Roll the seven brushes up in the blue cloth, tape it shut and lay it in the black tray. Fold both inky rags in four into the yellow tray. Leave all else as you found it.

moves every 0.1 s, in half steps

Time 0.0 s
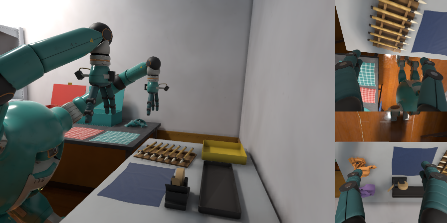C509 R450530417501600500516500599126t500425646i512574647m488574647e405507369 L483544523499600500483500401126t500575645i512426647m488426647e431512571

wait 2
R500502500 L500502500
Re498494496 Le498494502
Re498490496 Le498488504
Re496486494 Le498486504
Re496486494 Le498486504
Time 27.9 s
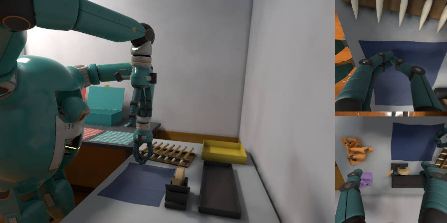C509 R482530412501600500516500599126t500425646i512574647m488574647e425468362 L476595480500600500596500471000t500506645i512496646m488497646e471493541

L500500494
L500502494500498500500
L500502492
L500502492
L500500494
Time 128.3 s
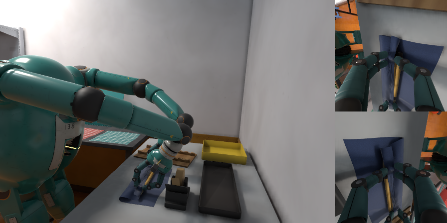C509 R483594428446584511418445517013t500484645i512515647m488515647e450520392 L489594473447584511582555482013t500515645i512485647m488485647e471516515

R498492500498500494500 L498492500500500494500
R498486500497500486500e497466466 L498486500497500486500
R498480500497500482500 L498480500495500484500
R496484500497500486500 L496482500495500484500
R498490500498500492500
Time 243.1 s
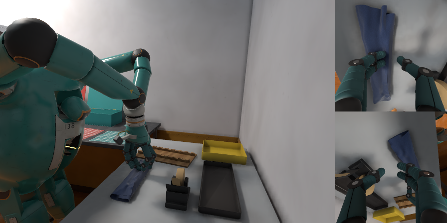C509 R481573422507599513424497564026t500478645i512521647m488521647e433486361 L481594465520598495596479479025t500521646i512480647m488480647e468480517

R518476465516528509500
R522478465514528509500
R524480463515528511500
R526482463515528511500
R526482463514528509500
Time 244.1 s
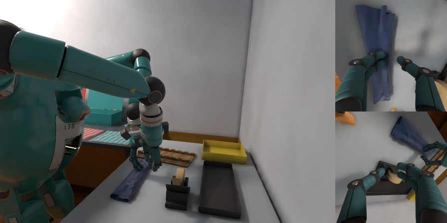C509 R494561403504592539470464588026t500478645i512521647m488521647e424490351 L481594465520598495596479479024t500521646i512480647m488480647e468480517

R526482463514528509500e498502496
R528482463514528509500
R528484465514528509500
R529494469514528509500
R531502475514528509500
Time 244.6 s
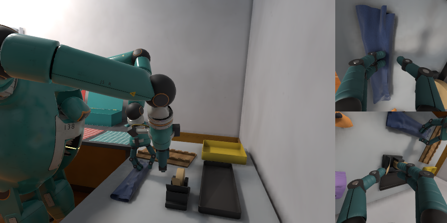C509 R501557393507586550497450587026t500478645i512521647m488521647e425492350 L481594465520598495595479479024t500521646i512480647m488480647e469480517

R533506479514528507500
R529510481512524507500
R521508485508518506500
R514506491506512504500
R508502496
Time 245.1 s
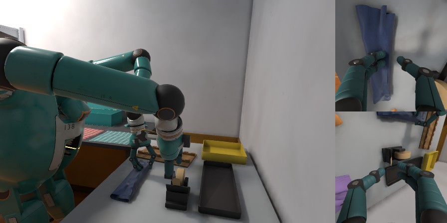C509 R508559389512581557517442580026t500478645i512521647m488521647e427497352 L481594465520598495596479479024t500521646i512480647m488480647e469480517

hold
R500500500500500500500
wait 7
R500502500
R500506504
R502510508
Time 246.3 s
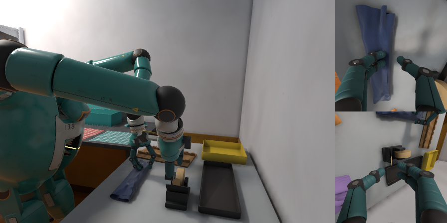C509 R508559389513581557517442579026t500478645i512521647m488521647e427498352 L481594465520598495596479479024t500521646i512480647m488480647e469480517

R503518512
R505524516e508504508
R505530520
R505528520
R505530518
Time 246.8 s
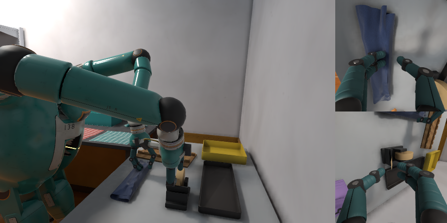C509 R509566393513581557517442579026t500478645i512521647m488521647e430500354 L481594465520598495596479479024t500521646i512480647m488480647e469480517

R505526518
R505522516
R503518512
R502514510
R502512508
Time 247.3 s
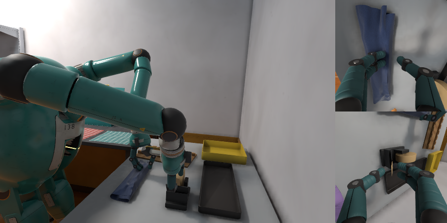C509 R510572397513581557517442579026t500478645i512521647m488521647e431503355 L481594465520598495596479479024t500521646i512480647m488480647e469480517

R502508506
R500506504
hold
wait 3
Rt500504500i500495500m500495500
hold
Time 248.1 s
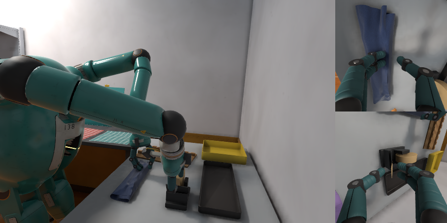C509 R511573398513581557517442579025t500478645i512520647m488520647e432504356 L481594465520598495596479479024t500521646i512480647m488480647e469480517

Rt500504500i500495500m500495500
Rt500504500i500495500m500495500
Rt500504500i500495500m500495500
Rt500504500i500495500m500495500
Rt500504500i500495500m500495500
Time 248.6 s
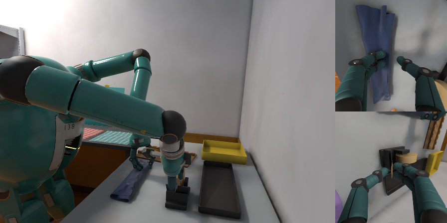C509 R511573398513581557517442579010t500485645i512512647m488513647e432504356 L481594465520598495596479479024t500521646i512480647m488480647e469480517

Rt500504500i500495500m500495500
Rt500504500i500495500m500494500
Rt500504500i500495500m500494500
Rt500504501i500496500
Rt500504501i500494500m500494500
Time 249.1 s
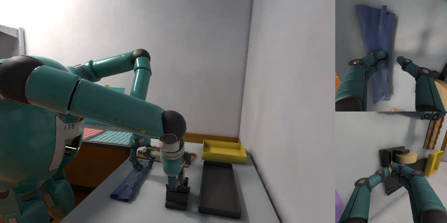C509 R511573398513581557517442579000t500491645i512506647m488505647e432504356 L481594465520598495596479479024t500521646i512480647m488480647e469480517

Rt500505500i500494500
Rt500506499
Rt500504499i500497499m500497499
Rt500509496i500493497m500492497
Rt500514493i500489494m500488494
Rt500517491i500487493m500486493
hold
Rt500516492
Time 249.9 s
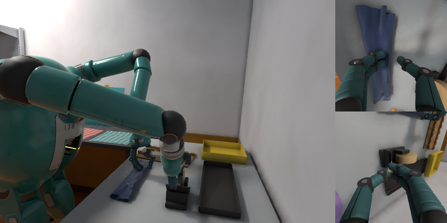C509 R510573398513581557517442579000t500494646i512502647m488502647e432504356 L481594465520598495596479479024t500521646i512480647m488480647e469480517

Rm500488494
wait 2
R502498500498500500500
R502496504496500502500
R502496506494500502500
R502496510490500502500
R503496512490500502500
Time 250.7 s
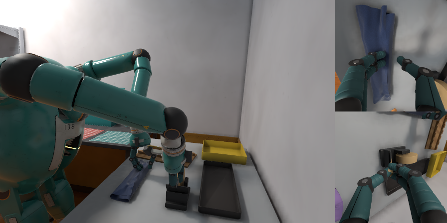C509 R511572399511584553518446582000t500494646i512502647m488502647e433502357 L481594465520598495595479479024t500521646i512480647m488480647e469480517

R503496512490500502500
R503496512488500503500
R503496512488500503500e511476518
R503496514488500503500
R503498514486500503500
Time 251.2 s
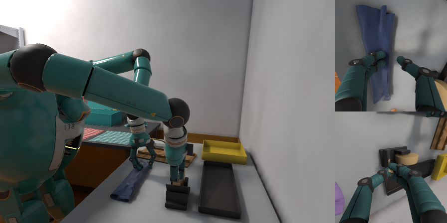C509 R512571403510589544519455587000t500494646i512502647m488502647e436497361 L481594465520598495595479479024t500521646i512480647m488480647e468480517

R503498512486500503500
R503496512488500503500
R502494510488500503500
R502490508488500503500
R502490508490500502500
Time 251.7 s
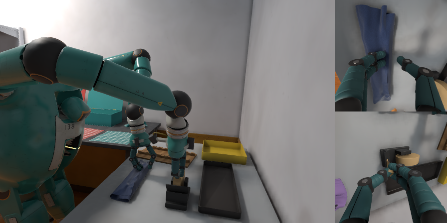C509 R512570405507594533520466592000t500494646i512502647m488502647e439493366 L481594465520598495596479479024t500521646i512480647m488480647e468480517

R502488508492500502500
R500488506492500502500
R500486506492500500500
R500488506492500500500
R500488504494500502500
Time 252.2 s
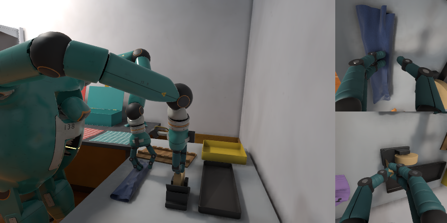C509 R512567407506596526521474594000t500494646i512502647m488502647e440490369 L481594465520598495595479479024t500521646i512480647m488480647e468480517

R502488502494500502500
R502488502494500500500
R500488504496500500500
R498488504496500502500
R500490502496500502500t500514493
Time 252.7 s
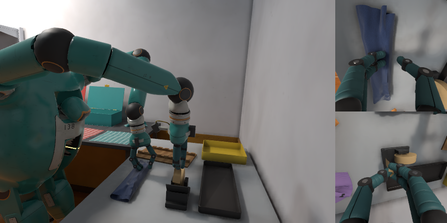C509 R512564407505598521521478595000t500494646i512502647m488502647e441488372 L481594465520598495596479479024t500521646i512480647m488480647e468480517

R502494502496500500500
R500498500
hold
hold
hold
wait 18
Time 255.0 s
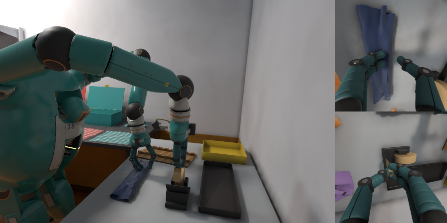C509 R513563407505598520521480596000t500494646i512502647m488502647e441487372 L481594465520598495596479479024t500521646i512480647m488480647e469480517

hold
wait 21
R498496502500498500500
R496492502500494500500 L500500500498500500500
R492486504500490502500 L500500502496500500500
R488484509502486502500 L500500502494500500500
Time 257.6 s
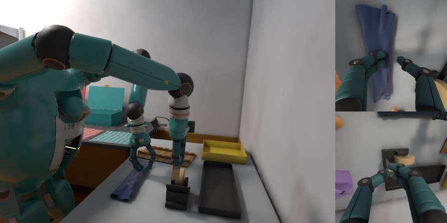C509 R511561408503598520516480597000t500495646i512502647m488502647e441486372 L480594465520598494596479479024t500521646i512480647m488480647e469480518

R485488515502480500500e496488500 L500498502492500500500
R479492517502472500500 L500498502490500502500
R473496519502468502500i500489495 L502498504488500503500
R471504521502466504500 L500500504486500503500
R471504521502466502500 L500500502486500503500
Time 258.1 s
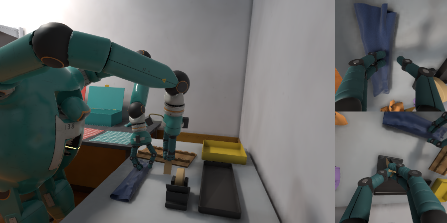C509 R505560413496598522490478597000t500495646i512501647m488502647e440485371 L480594465518597483596479482024t500521646i512480647m488480647e469481525

R471504521502466502500 L502498502486500503500
R471502521504466502500 L500498504486500501500
R471504523504466502500e500498502 L500500504488500501500
R471506523502466502500 L502500502488500503500
R471506525502466502500 L502498502488500503500e499504526
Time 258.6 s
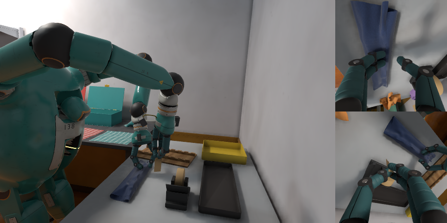C509 R496561419488597521460476588000t500495646i512501646m488502647e440485371 L481593465516595472596479484024t500521646i512480647m488480647e470483533

R469510527502464502500 L500500504488500503500
R469512531502464500500 L500500502490500500500
R467516533502466502500 L500500502490500500500
R468516535502466502500 L500498502492500500500
R470516535504466502500e511504516 L502500502492500502500
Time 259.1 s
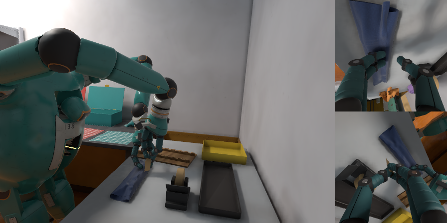C509 R488565428480596518434474570000t500495645i512500646m488502647e442488373 L481593466515592464597478486024t500521646i512480647m488480647e470486540

R470516535504466502500 L502500502492500502500
R468516535502466502500 L500500504492500500500
R468516535502466502500 L500498502492500500500
R470516537502466502500 L500500502490500502500
R470518535502466502500 L500500502490500502500
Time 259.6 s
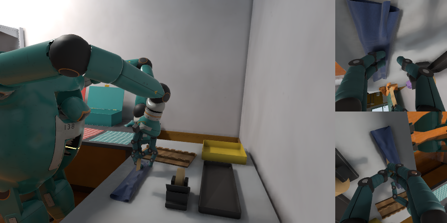C509 R479570438474596512416471546000t500495645i512500646m488502647e445490378 L481593466514589456597479488024t500521646i512480647m488480647e469488545

R471518533502470502500 L500500502492500500500
R471518531502474502500e509506522 L500500502494500500500
R473518531502478500500 L500500500496500500500
R477518529502482500500 L502500500496500500500
R479520525502484502500
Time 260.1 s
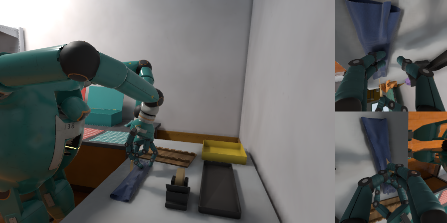C509 R472575446471595508408470526000t500495645i512499646m488502647e448492384 L481593466513587452597479489024t500521646i512480647m488480647e469491549

R483516523502486500500 L500500502496500500500
R487512519500490500500
R490508510500494500500
R494504504
hold
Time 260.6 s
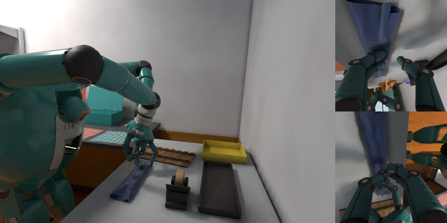C509 R469577449470595506407470519000t500495645i512499646m488502647e449494387 L481593466513586451597479489024t500521646i512480647m488480647e468492551

hold
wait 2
R502504500500498504500t500512494i500493496m500489494
R504508500502498508500i500493497m500489495
R504512502503500514500t500511495i500494497m500490495
R506516502503500518500t500510495
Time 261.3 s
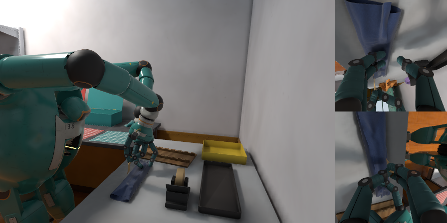C509 R470579449465593507409464519000t500495645i512499646m488502647e450497388 L481593466513586451597479489024t500521646i512480647m488480647e468492551

R508518502505500518500
R508518500505500516500
R504514500503500514500m500491496
R504512500502500510500i500495498e505516516
R504512500500500508500t500510496
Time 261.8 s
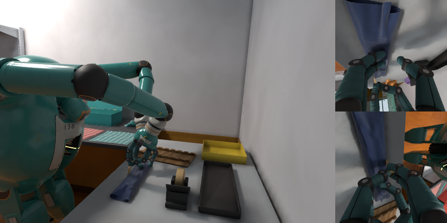C509 R471583449452587510415451517000t500495646i512499646m488502647e451505392 L481593466513586451597479489024t500521646i512480647m488480647e468492551

R504510498500500506500
R502510500500500506500
R502506500
hold
hold
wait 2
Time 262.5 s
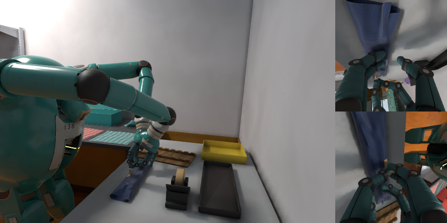C509 R471584449448585510417447517000t500495646i512499646m488502648e452508394 L481593466513586451597479489024t500521646i512480647m488480647e468492551

R502502500
R506502498502500502500
R508502498502500504500
R512502497500500504500
R514502499500500504500
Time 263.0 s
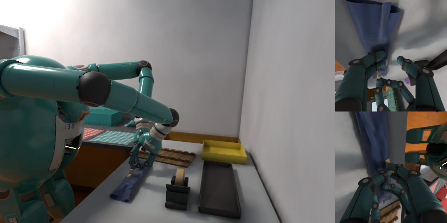C509 R474585449446584511418445517000t500495646i512499646m488502648e452510396 L481593466513586451597479489024t500521646i512480647m488480647e468492551

R514504499500500504500
R512506497500500504500
R512508497502500504500
R512508497
R510508498500500504500
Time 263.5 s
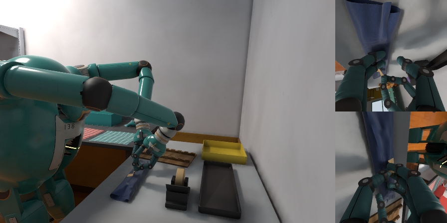C509 R477587448444582512420442516000t500495646i512499646m488502648e452513400 L481593466513586451597479489024t500521646i512480647m488480647e468492551

R510508498
R510512500500500502500
R510512500500500502500
R510510498500500502500
R506508498
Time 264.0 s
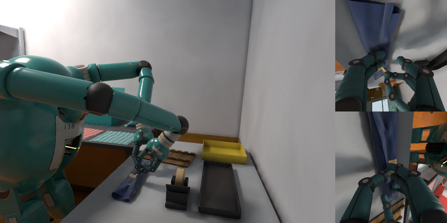C509 R479589448442580512421440516000t500495646i512499646m488502648e453517405 L481593466513586451597479489024t500521646i512480647m488480647e468492551

R504506500
hold
hold
hold
R502502500
R504502500
